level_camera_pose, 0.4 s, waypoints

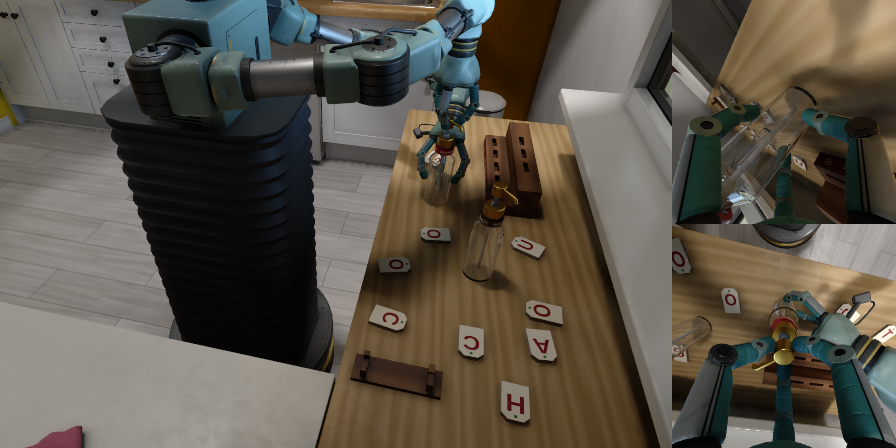R 250 480 933, 0 100 0, 54 0 84, 23, tips 0 -20 146, 17 10 147, -17 10 146. L 254 645 949, -20 72 -66, 21 69 69, 58, tips 0 32 145, 34 -19 146, -36 -20 146. Base. Camera 701, 0 64 77, 100 0 0
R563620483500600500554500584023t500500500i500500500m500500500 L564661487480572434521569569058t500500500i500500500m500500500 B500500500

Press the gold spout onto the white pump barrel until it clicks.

R563617483499600500554500584029t500497500i502502500m498502500 L564661487480572434521569569043t499499499i481503496m523505494
